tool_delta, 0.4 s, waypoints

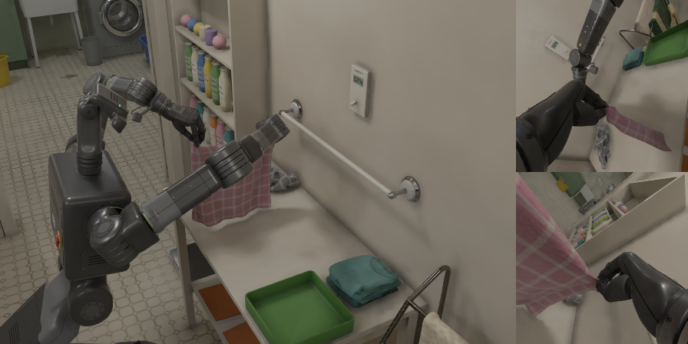R 14 832 1609, 16 88 44, -34 -37 87, 0, tips 16 45 122, 19 59 126, 4 57 125, -12 52 122, -27 54 109. L -214 762 1499, 31 95 11, -91 26 32, 0, tips 13 -50 122, 23 -53 126, 4 -53 127, -13 -47 122, -28 -49 109. Base. Camera 1841, -1 50 86, 100 2 0

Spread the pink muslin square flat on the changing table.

R498470509500501499500t502522489i500481492m501491496r500500500l500500500 L522488519497502501500t506476487i496520491m501511494r500500500l500500500 B500500500
